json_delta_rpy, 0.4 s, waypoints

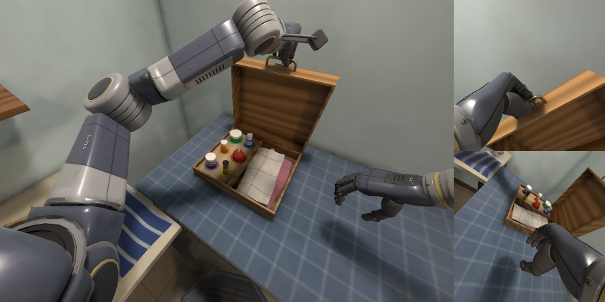R 337 -247 163, -1 0 -100, 57 82 0, 41, tips 15 19 124, 21 75 125, 4 75 125, -13 75 122, -27 78 109. L 660 -59 376, 54 -22 -81, -76 30 -58, 0, tips 15 -39 124, 20 -50 125, 4 -48 125, -12 -54 120, -28 -51 109. Base. Head 11 46. Camera 113 14 532, 68 14 -72, 20 -98 0

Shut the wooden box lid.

{"right": {"thumb": {"thumb_x": 0.1, "thumb_y": 0.0, "thumb_z": 0.0}, "index": {"index_x": 0.0, "index_y": 0.1, "index_z": 0.0}, "middle": {"middle_x": 0.0, "middle_y": 0.1, "middle_z": 0.0}, "ring": {"ring_x": 0.0, "ring_y": 0.1, "ring_z": 0.0}, "little": {"little_x": 0.1, "little_y": -0.1, "little_z": 0.0}}, "left": {"position": {"x": -31.9, "y": 12.8, "z": -2.6}, "rotation": {"roll": -1.1, "pitch": -1.0, "yaw": 0.0}, "thumb": {"thumb_x": 4.1, "thumb_y": -28.9, "thumb_z": -14.3}, "index": {"index_x": 0.0, "index_y": 17.2, "index_z": -7.9}, "middle": {"middle_x": 0.5, "middle_y": 2.9, "middle_z": -1.5}, "ring": {"ring_x": -0.3, "ring_y": 1.1, "ring_z": -0.4}, "little": {"little_x": 1.4, "little_y": 2.1, "little_z": -0.7}}, "base": {"forward": 0.0, "left": 0.1, "turn_left": 0.0}}
